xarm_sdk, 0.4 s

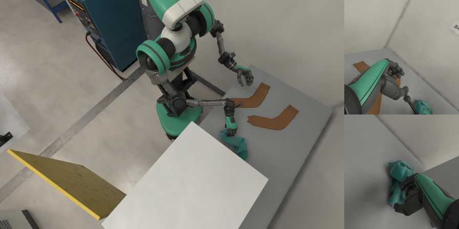R 558 -82 845, 2 -25 -97, 89 -44 14, 46, tips 15 16 124, 21 78 125, 4 77 125, -13 78 122, -27 80 109. L 466 147 1081, 72 -61 -34, -65 -76 0, 34, tips 15 -23 124, 21 -71 125, 4 -71 126, -12 -72 122, -28 -74 109. Base. Camera 544 -589 1993, -30 27 -91, 75 66 -5
right.set_servo_cartesian([558.3, -82.4, 845.3, 171.9, 12.5, 62.0])
right.set_gripper_position(409)
right.move_thumb(14.7, 16.3, 124.3)
right.move_index(21.2, 77.6, 125.4)
right.move_middle(4.1, 77.3, 125.3)
right.move_ring(-12.8, 78.0, 121.9)
right.move_little(-27.0, 79.8, 109.1)
left.set_servo_cartesian([466.1, 146.6, 1080.6, -179.9, -69.9, -40.4])
left.set_gripper_position(297)
left.move_thumb(14.7, -22.8, 124.1)
left.move_index(20.9, -71.4, 125.0)
left.move_middle(4.2, -71.3, 125.7)
left.move_ring(-12.3, -72.2, 121.5)
left.move_little(-27.8, -74.0, 109.3)
base.move(0.0, 0.0, 0.0)

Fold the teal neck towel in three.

right.set_servo_cartesian([558.1, -82.5, 822.0, 171.9, 12.3, 62.1])
right.set_gripper_position(410)
right.move_thumb(14.7, 16.1, 124.3)
right.move_index(21.2, 77.2, 125.4)
right.move_middle(4.1, 77.1, 125.3)
right.move_ring(-12.7, 78.2, 122.0)
right.move_little(-27.1, 79.1, 109.1)
left.set_servo_cartesian([466.2, 146.6, 1080.5, -179.8, -69.9, -40.5])
left.set_gripper_position(300)
left.move_thumb(14.7, -22.3, 124.2)
left.move_index(20.9, -71.6, 125.0)
left.move_middle(4.3, -71.4, 125.8)
left.move_ring(-12.3, -72.5, 121.6)
left.move_little(-27.7, -73.8, 109.3)
